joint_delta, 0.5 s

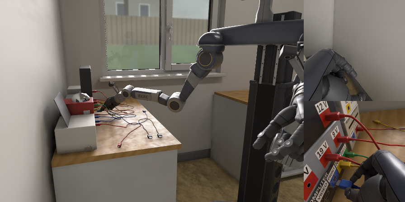R joints 75 40 -20 55 -2 -38 78, 382 -806 806, 67 -29 -69, -40 -92 0, 4, tips 17 33 124, 16 60 125, 6 45 62, -10 43 56, -22 42 51. L joints -1 27 20 121 4 -91 47, 526 265 995, 56 -47 -68, -65 -76 -1, 18, tips 15 -24 124, 15 -71 125, 6 -43 74, -10 -40 66, -21 -39 60. Torso joints 521. Base. Camera 915 418 1175, -59 -77 -23, -79 61 0

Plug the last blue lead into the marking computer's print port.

R506523499454533526468496t500515495i503485495m500500500r500500500l500500500 L500500500500500500500501t500500500i500500500m500500500r500500499l500500500
